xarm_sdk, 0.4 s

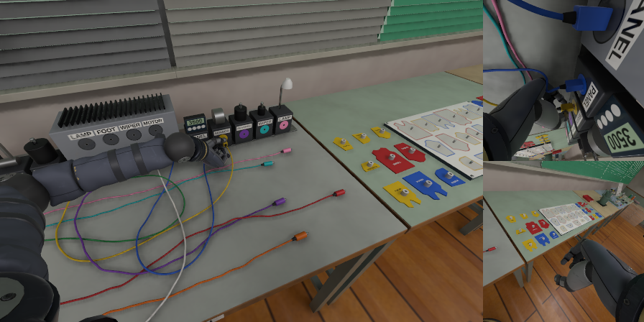R 431 -381 1090, 8 24 -97, 94 -34 -1, 13, tips 15 27 125, 15 67 126, 7 43 74, -10 40 66, -22 39 60. L 649 285 848, 98 -17 -6, 7 6 100, 3, tips 10 -36 122, 15 -64 127, 7 -45 63, -10 -43 56, -21 -41 51. Base. Head 20 43. Camera 129 29 1296, 69 25 -68, 34 -94 0
right.set_servo_cartesian([430.6, -380.7, 1089.9, -179.7, -14.9, 69.8])
right.set_gripper_position(116)
right.move_thumb(14.9, 27.1, 124.6)
right.move_index(15.0, 67.1, 125.6)
right.move_middle(6.7, 43.3, 74.0)
right.move_ring(-9.8, 40.1, 66.1)
right.move_little(-21.6, 39.2, 59.7)
left.set_servo_cartesian([648.8, 285.1, 848.1, 93.4, 3.8, 80.3])
left.set_gripper_position(24)
left.move_thumb(10.0, -36.4, 122.1)
left.move_index(15.1, -63.5, 126.7)
left.move_middle(6.7, -44.8, 62.8)
left.move_ring(-10.2, -42.6, 56.5)
left.move_little(-21.5, -41.4, 51.2)
base.move(0.0, 0.0, 0.0)
head.move(20.0, 42.5)

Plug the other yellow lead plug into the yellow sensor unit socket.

right.set_servo_cartesian([429.4, -381.6, 1089.8, -179.7, -15.0, 69.8])
right.set_gripper_position(115)
right.move_thumb(15.0, 27.7, 123.9)
right.move_index(14.8, 66.3, 125.3)
right.move_middle(6.6, 43.4, 74.2)
right.move_ring(-9.9, 40.2, 66.3)
right.move_little(-21.4, 39.2, 59.7)
left.set_servo_cartesian([638.4, 271.7, 845.9, 90.5, 0.1, 81.0])
left.set_gripper_position(87)
left.move_thumb(13.5, -29.7, 123.7)
left.move_index(15.1, -67.1, 125.7)
left.move_middle(6.7, -42.8, 68.5)
left.move_ring(-10.2, -41.6, 60.5)
left.move_little(-21.0, -39.2, 55.4)
base.move(-0.1, 0.0, 0.0)
